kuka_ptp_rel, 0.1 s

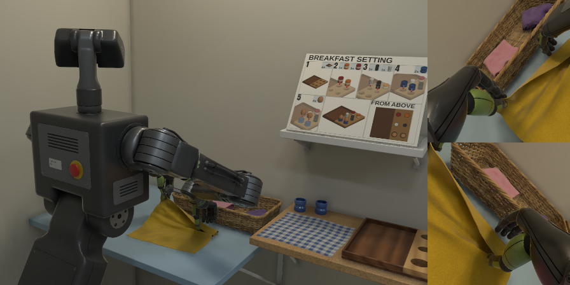R joints 60 23 -94 91 17 -60 79, 524 -18 36, 11 3 -99, 98 19 11, 45, tips 15 17 124, 21 77 126, 4 77 125, -12 77 122, -28 80 110. L joints 56 48 -75 103 39 -51 43, 528 162 107, 7 -3 -100, -93 36 -7, 0, tips 17 -40 125, 21 -52 126, 8 -49 126, -12 -47 121, -28 -49 109. Torso joints 473. Base. Camera -708 -872 707, 81 53 -23, 55 -83 2

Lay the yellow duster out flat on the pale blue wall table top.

R: PTP_REL {A1 -0.48, A2 -0.16, A3 -0.04, A4 -0.53, A5 -0.87, A6 0.41, A7 0.30}
R: GRIP(44.4)
